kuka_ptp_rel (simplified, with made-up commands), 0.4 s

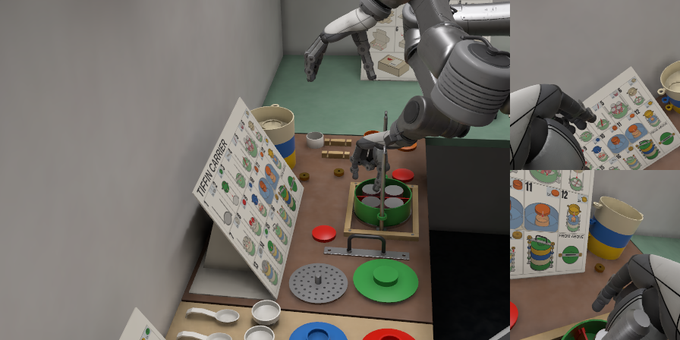R joints 86 27 -94 114 51 -100 156, 598 21 104, 16 13 -98, 72 -69 3, 32, tips 13 18 134, 17 85 136, 7 47 82, -11 43 72. L joints 99 51 -69 112 73 -89 83, 650 63 396, 0 0 -100, -100 0 0, 104, tips 9 10 133, 25 -112 135, 6 -113 135, -11 -113 131. Torso joints 699. Base. Camera 539 1319 950, 21 -82 -53, -98 -20 -7

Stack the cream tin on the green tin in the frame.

R: GRIP(103.7)
R: SET_thumb({thumb_x -3.2, thumb_y -21.9, thumb_z -2.0})
R: SET_index({index_x 7.5, index_y 21.5, index_z -1.8})
R: SET_middle({middle_x 1.2, middle_y 64.0, middle_z 43.8})
R: SET_ring({ring_x -0.9, ring_y 64.3, ring_z 55.2})
